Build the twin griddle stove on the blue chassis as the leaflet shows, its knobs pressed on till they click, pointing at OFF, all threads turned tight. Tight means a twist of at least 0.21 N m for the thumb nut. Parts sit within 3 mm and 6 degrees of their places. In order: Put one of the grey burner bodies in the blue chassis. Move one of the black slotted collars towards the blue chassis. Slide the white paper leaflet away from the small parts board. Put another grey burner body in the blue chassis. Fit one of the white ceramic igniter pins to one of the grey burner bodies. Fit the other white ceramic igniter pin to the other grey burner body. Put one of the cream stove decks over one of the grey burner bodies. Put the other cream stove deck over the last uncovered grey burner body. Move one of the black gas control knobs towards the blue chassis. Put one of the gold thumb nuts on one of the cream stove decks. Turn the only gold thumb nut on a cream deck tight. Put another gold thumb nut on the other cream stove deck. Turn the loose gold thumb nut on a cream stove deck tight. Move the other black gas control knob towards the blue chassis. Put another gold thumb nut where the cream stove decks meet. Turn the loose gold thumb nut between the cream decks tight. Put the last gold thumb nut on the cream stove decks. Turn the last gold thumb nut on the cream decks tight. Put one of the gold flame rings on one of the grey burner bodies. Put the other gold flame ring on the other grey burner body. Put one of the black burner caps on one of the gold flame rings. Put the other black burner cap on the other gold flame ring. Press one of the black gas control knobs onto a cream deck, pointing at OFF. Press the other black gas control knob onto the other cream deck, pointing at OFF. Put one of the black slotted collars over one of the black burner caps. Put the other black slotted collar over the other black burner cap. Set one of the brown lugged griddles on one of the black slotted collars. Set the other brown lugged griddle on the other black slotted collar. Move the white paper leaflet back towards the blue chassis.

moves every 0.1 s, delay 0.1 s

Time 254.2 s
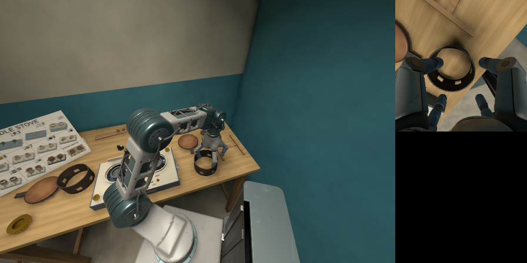C542 R518645363500600500513500401104t500438657i562500658m500562658r439500657e468558315 E423542

hold
B500500500 E506501
E527503
E558506
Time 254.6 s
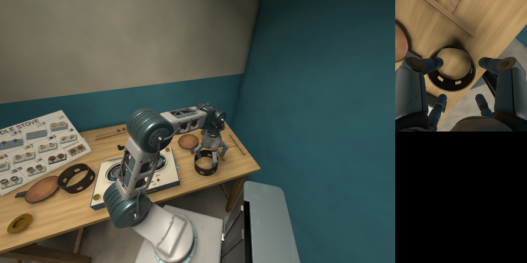C543 R520645363500600500511500401104t500438657i562500658m500562658r439500657e469558316 E424542

E592509
E619511
E636513
E638513
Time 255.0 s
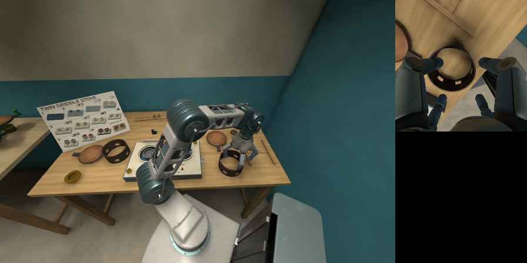C545 R571644345500600500472500404104t500438657i562500658m500562658r439500657e506557321 E447545

E626512
E601509
E566506
hold
